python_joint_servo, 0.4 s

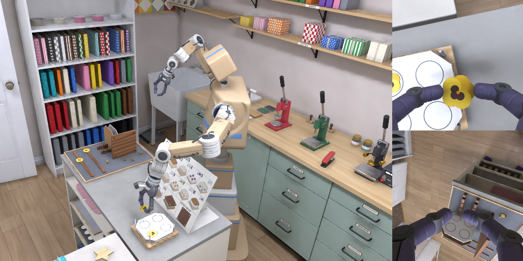R joints 147 22 -116 113 -71 21 36, 422 -203 1192, 42 -8 -90, -69 62 -37, 12, tips 0 -15 146, 0 14 146. L joints 111 78 -121 83 -62 -6 -147, 396 626 950, 30 17 -94, 48 -88 0, 33, tips 0 26 130, 0 -23 131. Torso joints 547. Base. Camera 195 1830 2031, -2 -88 -48, -100 -1 5
right.servo_j([2.560, 0.376, -2.016, 1.967, -1.244, 0.371, 0.631])
right.gripper.move(0.012)
right.move_thumb(0.000, -0.015, 0.146)
right.move_index(0.000, 0.014, 0.146)
left.servo_j([1.938, 1.367, -2.117, 1.447, -1.090, -0.101, -2.571])
left.gripper.move(0.033)
left.move_thumb(0.000, 0.026, 0.130)
left.move_index(0.000, -0.023, 0.131)
torso.move(0.547)
base.move(0.000, 0.000, 0.000)

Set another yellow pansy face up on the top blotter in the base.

right.servo_j([2.557, 0.384, -2.021, 1.966, -1.242, 0.367, 0.624])
right.gripper.move(0.013)
left.servo_j([1.938, 1.362, -2.116, 1.451, -1.093, -0.104, -2.563])
left.gripper.move(0.018)
left.move_thumb(0.000, 0.021, 0.128)
left.move_index(0.000, -0.017, 0.128)
base.move(-0.010, 0.012, 0.138)
